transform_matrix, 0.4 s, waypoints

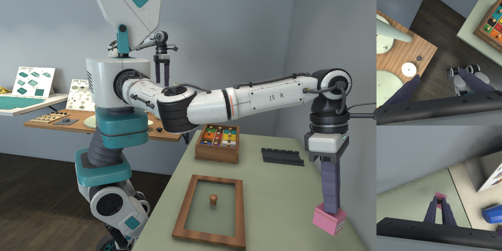R 330 -757 162, 8 -20 -98, -94 -35 0, 15. L 359 320 276, 0 0 -100, 0 -100 0, 128. Camera -147 -982 480, 44 84 -32, 89 -46 2
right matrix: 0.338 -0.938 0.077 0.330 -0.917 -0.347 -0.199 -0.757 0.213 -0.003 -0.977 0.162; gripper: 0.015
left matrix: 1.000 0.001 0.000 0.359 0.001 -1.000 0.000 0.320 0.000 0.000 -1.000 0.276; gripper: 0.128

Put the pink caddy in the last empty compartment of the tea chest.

right matrix: 0.507 -0.856 0.102 0.352 -0.837 -0.517 -0.177 -0.606 0.205 0.004 -0.979 0.170; gripper: 0.000
left matrix: 1.000 0.001 0.000 0.359 0.001 -1.000 -0.001 0.320 0.000 0.001 -1.000 0.276
